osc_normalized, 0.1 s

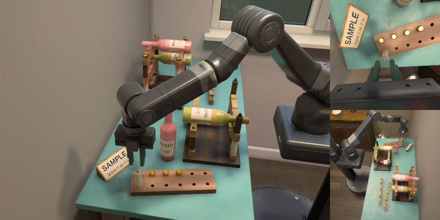R 652 357 133, 0 0 -100, -100 -4 0, 24. Base. Camera 452 985 757, 15 -82 -55, -98 -19 1

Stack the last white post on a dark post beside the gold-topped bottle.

[-0.003, 0.001, 0.000, 0.000, 0.000, 0.000, 0.57, 0.000, 0.000, 0.000]
